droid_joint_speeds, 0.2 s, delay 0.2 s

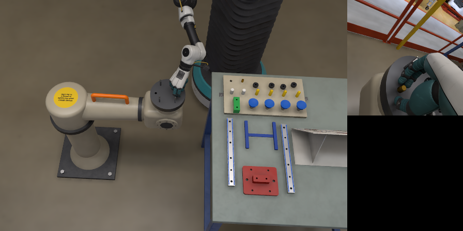R joints -6 47 83 12 -56 65, 391 -612 876, 5 -4 -100, 57 -82 6, 22, tips 15 27 124, 23 64 126, 6 65 125, -10 40 63, -21 39 59. Torso joints 440. Base. Camera 1302 -1081 2524, -43 21 -88, 40 92 2

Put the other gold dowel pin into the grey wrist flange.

[-0.22, 0.12, 0.47, 0.12, -0.05, -0.09, 0.77, 0.001, 0.020, -0.002, 0.000, 0.000, 0.000, 0.000, 0.000, 0.000, 0.000, 0.000, 0.006, 0.000, 0.000, 0.000, 0.000, 0.000, 0.000, 0.00]
